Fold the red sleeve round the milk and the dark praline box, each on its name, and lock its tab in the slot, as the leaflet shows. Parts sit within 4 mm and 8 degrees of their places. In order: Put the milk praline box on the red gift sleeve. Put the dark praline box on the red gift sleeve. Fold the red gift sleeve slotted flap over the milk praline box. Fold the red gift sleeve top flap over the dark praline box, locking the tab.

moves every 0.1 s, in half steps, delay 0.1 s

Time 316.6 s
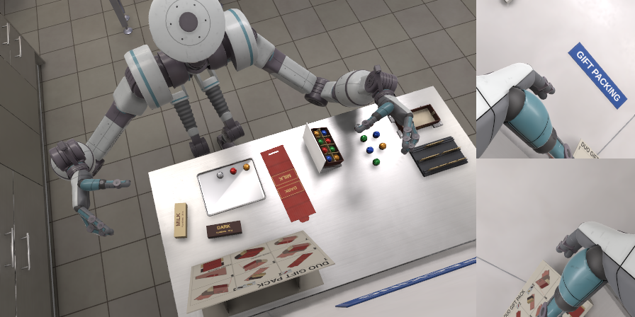C566 R402729315596505473473504404119t521486652i530630654m506630655e317828394 L600731368438498422425529559119t521513652i530370654m506370654e582836484

hold
R500498500 L500496500
R500490502e498490502 L500490502e505488508
R500480502e496480502 L500480502e505474514
R498470502e498470504 L498470502e506464516
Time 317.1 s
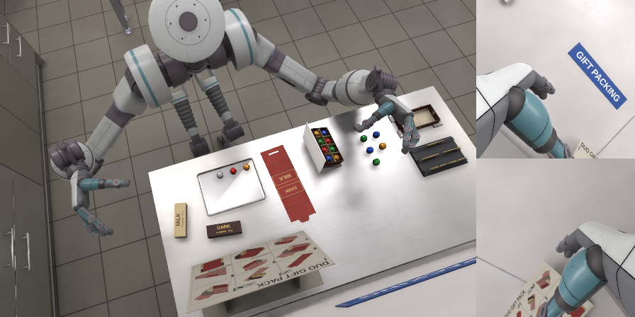C566 R402728315596505473473504404119t521486652i530630654m506630655e317827393 L601730368438498422425529559119t521513652i530370654m506370654e582835484

R498464502e498464502 L498464502e503458514
R500458500e496458502 L498458500e505452512
R500450500e494450499 L500450500500500500500e507448509
R500442500e493444495 L502442500e511442507
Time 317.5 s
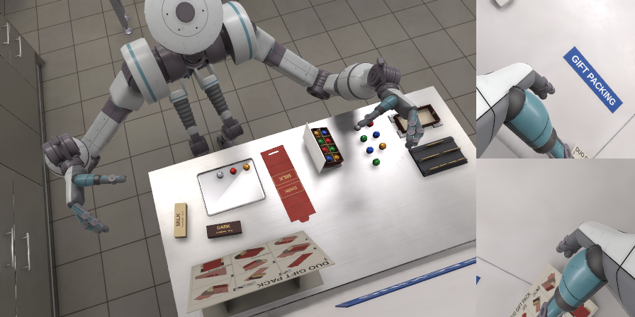C566 R401720316596505473473504404119t521486652i530630654m506630655e316820394 L600721369438498422425529559119t521513652i530370654m506370654e583826487

R500446500e496448496 L502446502e507446507
R500454500498500500500e498456500 L500454500e503452506
R500458500e498460502 L500460500e501456506
R498456500e500458500 L500456500e500454504
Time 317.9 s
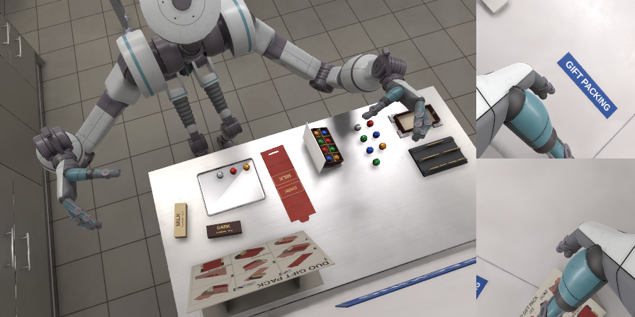C566 R401709316596505473473503404119t521486652i530630654m506630655e315808393 L600710369438498422425529559119t521513652i530370654m506370654e585815488

R498454500e500456500 L500452500e500452504
R500454500e500456500 L500452500e500452504
R500458500e502458500 L500456500e499454506
R500456500e502456500 L500456500500500498500e499454506
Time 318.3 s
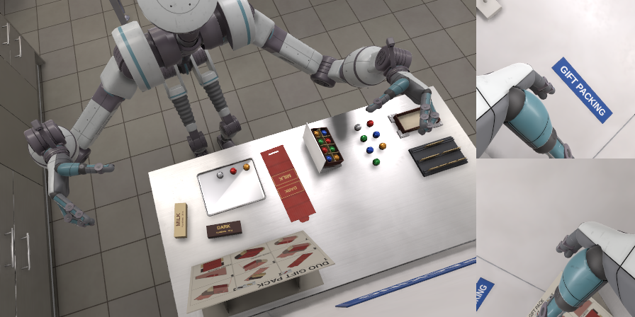C566 R401699316596504473473503404119t521486652i530630654m506630655e315799393 L600700369438498422425530559119t521513652i530370654m506370654e585805488

R500452502e500454500 L500452502e501452506
R500452502e502456500 L500452502e499452506
R500454502e502456502 L498454500e499452506
R500452500e502456502 L498452500498500500500e496452504
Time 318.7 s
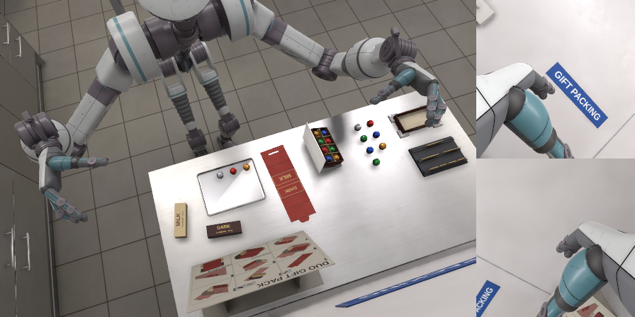C566 R401689316596504473473503404119t521486652i530630654m506630655e315790393 L600691369438498422425530559119t521513652i530370654m506370654e585794489

R498450500500500498500e502454502 L500450502e496450504
R498454500e504458504 L500452502e496450504
R498456502e506460503 L500454502e496450504
R500456502e506458503 L500456500e494450505
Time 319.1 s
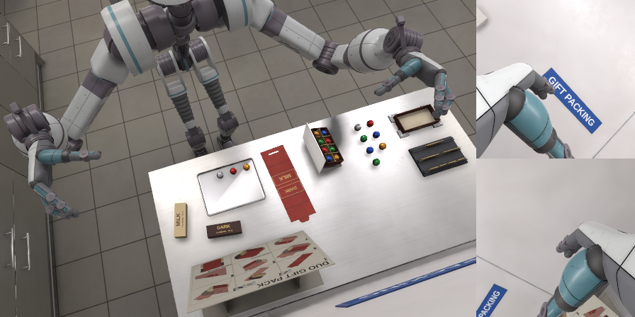C566 R401679316596503474473503404119t521486652i530630654m506630655e316780393 L600680370438497422425531559119t521513652i530370654m506370654e584784490

R500456502e506456503 L500456500e493450507
R500458500e507458505 L498458500e491450507
R498456500e507458507 L498456502e491450507
R498454502e507456505 L500454502e491448507
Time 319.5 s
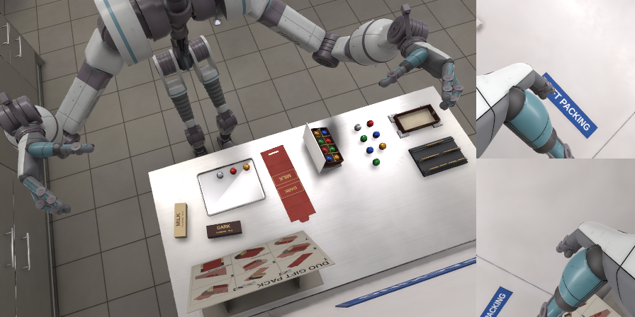C566 R401670317596503474474503404119t521486652i530630654m506630655e317772394 L600671370438497422425531559119t521513652i530370654m506370654e583773491

R500458502e509460507 L500458502e489448507
R500460500e509460509 L500460500e487448509
R502462498e509460511 L500464498e485448509
R500468498e511464515 L502472496e481452510
